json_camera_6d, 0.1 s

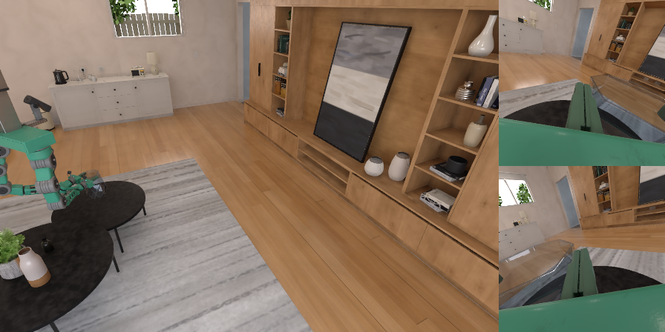R -1356 92 2502, 44 -49 75, 90 23 -38, 0. L -1496 60 2552, 37 -51 78, 93 19 -31, 0. Base. Camera 2021, 0 -86 -50
{"right": {"position": [-1.356, 0.092, 2.502], "rotation": [-0.014, -0.842, -0.540, 0.898, 0.227, -0.377], "gripper": 0.000}, "left": {"position": [-1.496, 0.060, 2.552], "rotation": [-0.013, -0.842, -0.540, 0.931, 0.187, -0.315], "gripper": 0.000}, "base": [0.000, 0.000, 0.000]}

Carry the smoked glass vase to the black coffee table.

{"right": {"position": [-1.367, 0.118, 2.524], "rotation": [-0.019, -0.838, -0.545, 0.912, 0.209, -0.352], "gripper": 0.000}, "left": {"position": [-1.485, 0.091, 2.568], "rotation": [-0.015, -0.838, -0.546, 0.921, 0.202, -0.334], "gripper": 0.000}, "base": [0.000, 0.000, 0.000]}
